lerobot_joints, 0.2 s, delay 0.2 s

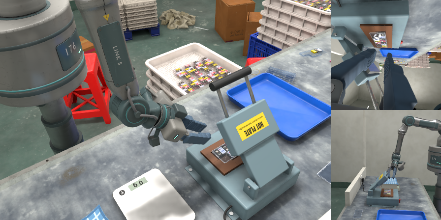R joints 34 74 96 -78 -48 23, 609 -176 190, 63 45 -63, -48 87 14, 26. Torso joints 428. Camera 663 -768 762, -19 74 -64, 98 20 -6
{"j1.pos": 34.3, "j2.pos": 73.9, "j3.pos": 95.6, "j4.pos": -78.3, "j5.pos": -48.1, "j6.pos": 23.4, "grip.pos": 29, "t1.pos": 428.4}

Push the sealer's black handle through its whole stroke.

{"j1.pos": 32.7, "j2.pos": 64.1, "j3.pos": 104.9, "j4.pos": -64.9, "j5.pos": -42.5, "j6.pos": 30.2, "grip.pos": 0, "t1.pos": 428.4}
